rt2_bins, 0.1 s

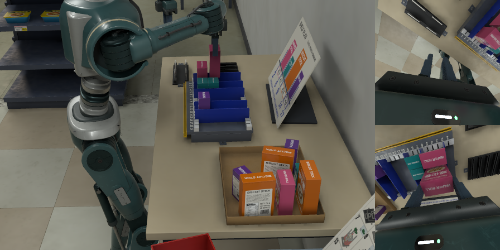R 454 142 1067, -1 0 -100, 25 97 0, 69. L 315 330 1102, 0 0 -100, 12 -99 0, 24. Base. Camera -88 -1566 1797, 21 83 -51, 97 -26 -3

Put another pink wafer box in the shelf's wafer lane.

0 126 128 124 128 125 128 104 128 128 128 128 128 128 199 128 128 128
